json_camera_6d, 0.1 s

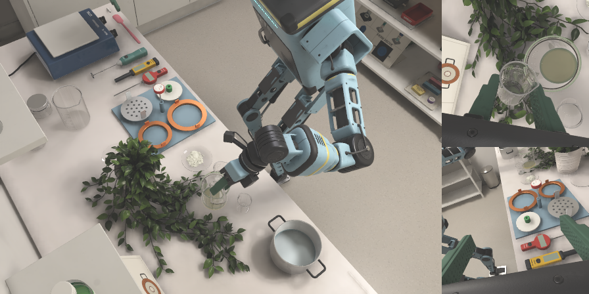R -289 -489 1333, 49 87 -2, -85 47 -25, 110. L -1 110 1080, -58 56 59, 61 -18 77, 40. Camera 2022, 4 -54 -84
{"right": {"position": [-0.289, -0.489, 1.333], "rotation": [0.205, -0.138, -0.969, -0.845, 0.474, -0.246], "gripper": 0.110}, "left": {"position": [-0.001, 0.110, 1.080], "rotation": [-0.540, -0.809, 0.232, 0.609, -0.185, 0.772], "gripper": 0.040}}

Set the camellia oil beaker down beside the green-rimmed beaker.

{"right": {"position": [-0.290, -0.488, 1.333], "rotation": [0.205, -0.138, -0.969, -0.845, 0.474, -0.246], "gripper": 0.110}, "left": {"position": [0.004, 0.109, 1.079], "rotation": [-0.625, -0.772, 0.112, 0.524, -0.309, 0.794], "gripper": 0.001}}
